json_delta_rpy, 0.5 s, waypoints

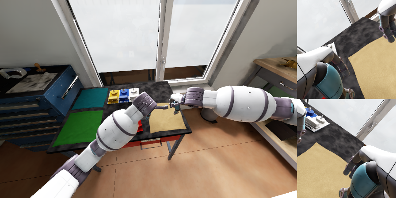R 611 -267 880, 0 0 -100, 100 -2 0, 38, tips 21 29 153, 30 87 155, 6 87 155. L 599 -72 881, -3 0 -100, -100 3 3, 38, tips 22 -29 153, 30 -87 155, 6 -87 155. Base. Head -10 45. Camera 204 -14 1426, 70 -12 -71, -17 -99 0

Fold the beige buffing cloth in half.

{"right": {"position": {"x": -2.5, "y": -42.8, "z": -42.0}, "rotation": {"roll": 0.1, "pitch": 0.2, "yaw": 0.0}, "thumb": {"thumb_x": -0.1, "thumb_y": 0.6, "thumb_z": 0.0}, "index": {"index_x": 0.0, "index_y": 0.1, "index_z": 0.0}, "middle": {"middle_x": 0.0, "middle_y": 0.1, "middle_z": 0.0}}, "left": {"position": {"x": 12.5, "y": -45.3, "z": -43.4}, "rotation": {"roll": -0.3, "pitch": -1.5, "yaw": 0.0}, "grip": 0.31, "thumb": {"thumb_x": 0.0, "thumb_y": -0.7, "thumb_z": 0.5}, "index": {"index_x": 0.0, "index_y": -0.1, "index_z": 0.0}}, "base": {"forward": 0.0, "left": 0.1, "turn_left": 0.0}, "head": {"pan": 0.1, "tilt": -0.1}}
